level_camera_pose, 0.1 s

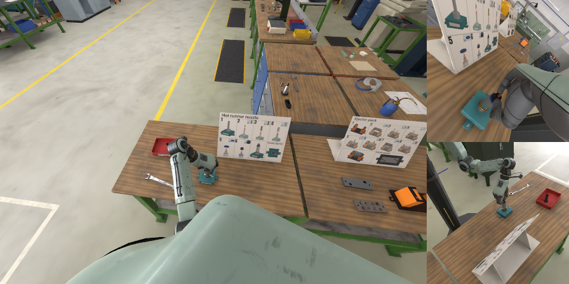R -33 805 442, 0 100 1, 100 0 2, 5, tips 22 38 128, 24 71 131, 8 54 76, -13 51 68. Base. Head -62 52. Camera 926, 0 79 62, 100 0 0
R492701360500600501600500502005t500500500i500500500m500500500r500500500 B500500500 E500500

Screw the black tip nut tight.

R491701361500600500600500499007t500499500i500501500
